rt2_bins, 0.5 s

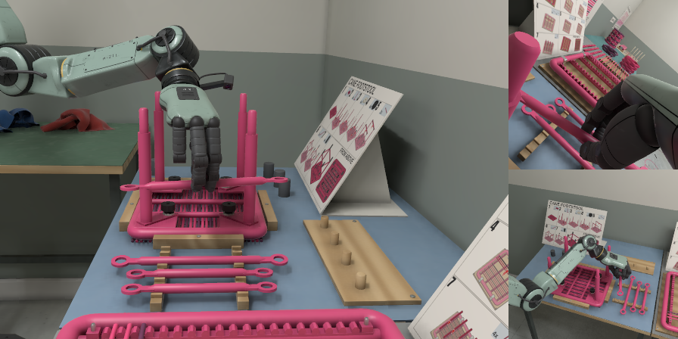R 687 -323 138, 5 -20 -98, 27 -94 21, 9, tips 19 42 149, 31 69 150, 8 70 149, -13 51 67. Base. Camera 757 -1100 372, 2 96 -27, 100 -1 3

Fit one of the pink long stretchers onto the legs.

0 136 139 214 123 129 185 255 128 128 128 128 128 128 128 128 128 128 128 128 128 128 128
